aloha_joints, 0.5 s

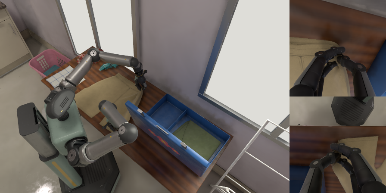R joints 128 19 -100 134 -67 28 87, 330 -44 95, 0 -2 -100, -50 87 -2, 1, tips 0 -4 143, 23 -9 140, 0 14 147, -23 -2 145. L joints 117 30 -125 75 -64 30 -103, 663 233 57, 9 -15 -98, 48 -86 18, 3, tips 0 6 144, 23 9 140, 0 -14 147, -23 -2 146. Torso joints 547. Base. Camera 217 -802 1452, 25 55 -80, 91 -41 0
[2.035, 0.523, -2.188, 1.313, -1.110, 0.520, -1.804, 0.02, 0.000, 0.006, 0.144, 0.023, 0.009, 0.140, 0.000, -0.014, 0.147, -0.023, -0.002, 0.146, 2.237, 0.328, -1.750, 2.337, -1.174, 0.484, 1.522, 0.01, 0.000, -0.004, 0.143, 0.023, -0.009, 0.140, 0.000, 0.014, 0.147, -0.023, -0.002, 0.145, 0.547, 0.000, 0.000, 0.000]

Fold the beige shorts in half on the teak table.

[2.074, 0.710, -2.129, 1.450, -1.054, 0.476, -1.773, 0.00, 0.000, -0.019, 0.128, 0.023, 0.010, 0.140, 0.000, 0.004, 0.140, -0.023, 0.010, 0.139, 2.321, 0.223, -1.635, 2.254, -1.210, 0.627, 1.550, 0.00, 0.000, 0.017, 0.129, 0.023, -0.009, 0.140, 0.000, -0.004, 0.140, -0.023, -0.012, 0.139, 0.547, 0.000, 0.000, 0.000]
